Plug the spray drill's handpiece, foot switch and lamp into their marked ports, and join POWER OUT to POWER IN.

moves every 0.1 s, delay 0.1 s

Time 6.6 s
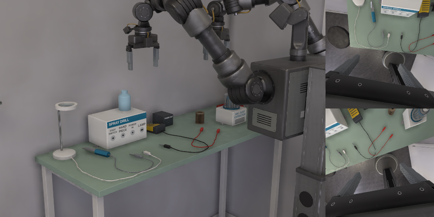C516 R561591763500600500580500560110e635520749 L482590700500600500580500560110e519526648

hold
R500498500 L500498500
R500495500e500495500 L500494500e500495500
R500489500e500489500 L501489500e500489500
R501483500e500482501 L501483500e499483499
R501478500e500478500 L501478500e500479500
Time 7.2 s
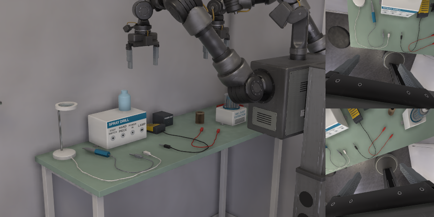C516 R561588763500600500580500560110e635516749 L482587700500600500580500560110e520522648

R501474500e501476499 L500474500e502475502
R500472500e501476498 L500472500e504474503
R500473500e500477499 L500473500e502475502
R501477500e500477500 L501476500e500477500
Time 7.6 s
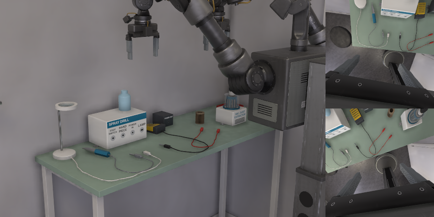C516 R561577763500600500580500560110e635507748 L482576700500600500580500560110e521512649

R500478500e500477501 L500478500e499478500
R500477500e500477500 L500477500e500477500
R500476500e500477500 L500476500e500477500
R501477500e500477500 L500477500e500477500
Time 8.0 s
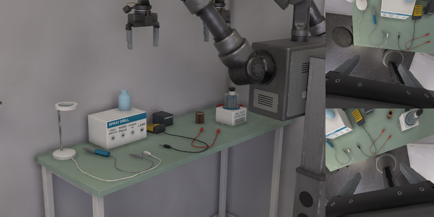C516 R561568763500600500580500560110e635498748 L482567700500600500580500560110e521503649

R501477500e500477500 L501478500e500477500
R500478500e500477500 L501479500e499478499
R500478500e500477500 L500477500e499478500
R500478500e500477500 L500477500e500477500
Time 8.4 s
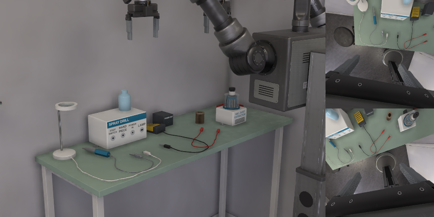C516 R562559763500600500580500560110e635489748 L482558700500600500580500560110e520494649

R500477500e500477501 L500477500e500477500
R500476500e500477500 L501477500e500477500
R501477500e500477500 L500477500e499478500
R501477500e500477500 L500477500e500477501
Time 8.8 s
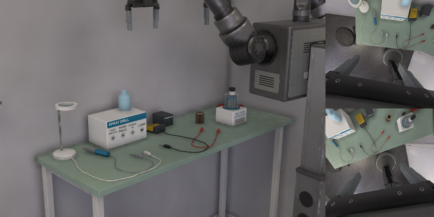C516 R561550763500600500580500560110e635479748 L482549699500600500580500560110e520485649

R500478500e500478500 L500477500e500477500
R500478500e500478500 L501477500e500477500
R500480500e500478501 L500479500e499479499
R501483500e500479502 L500484500e497481497
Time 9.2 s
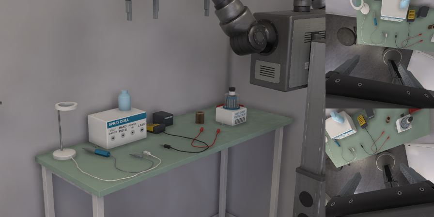C516 R561542763500600500580500560110e635473748 L482541700500600500580500560110e521478649

R500488500e499483502 L500488500e496485497
R500494500
hold
hold
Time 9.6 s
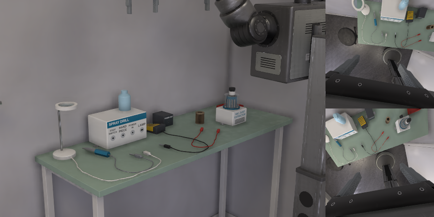C516 R562537763500600500580500560110e635466749 L482536699500600500580500560110e519472648

hold
hold
hold
L501499500 B500500498
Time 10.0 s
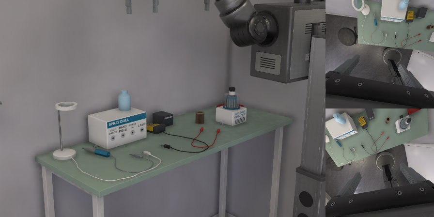C516 R561537763500600500580500560110e635466749 L482536699500600500580500560110e519472648

B500500488
B500500472
R502500502 L501500503 B500500455
R503500504 B500500442
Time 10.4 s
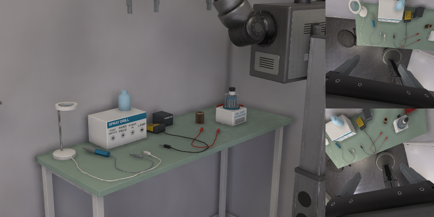C516 R567537767500600500584499554110e640466749 L484536710500600501584499554110e517472657

L503499505 B500500434
R503500503 B500500430
B500500429
B500500434
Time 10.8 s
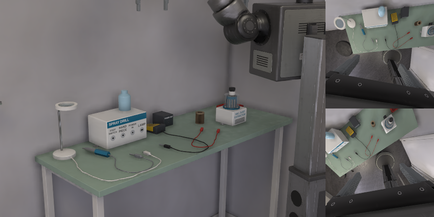C516 R588537782500600500593500535110e654466748 L494536743500600500594500535110e516472683

B500500443
B500500453
B500500469
B500500485
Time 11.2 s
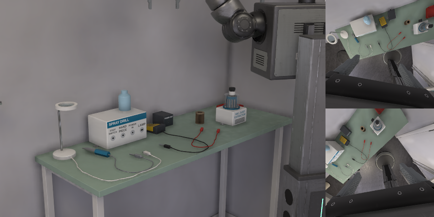C516 R603537787500600500598500522110e664466745 L505536762500600500598500522110e517472700

R497499498 L498500497
R497499498
hold
hold
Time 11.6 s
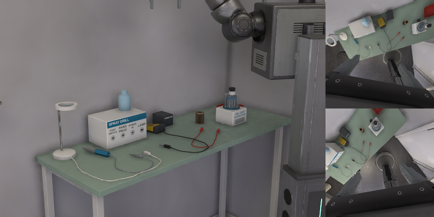C516 R603537787500600500598500521110e664466745 L504536762500600500598500521110e517472700

hold
L502499502
hold
hold
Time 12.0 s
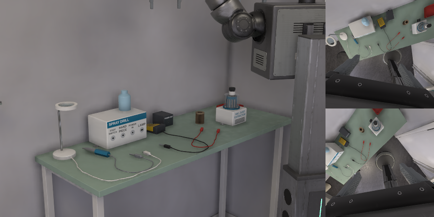C516 R603537788500600500598500521110e664466745 L505536763500600500598500521110e517472700

hold
hold
L498510497501499501497e493503492
L496523493502497501491e486507484
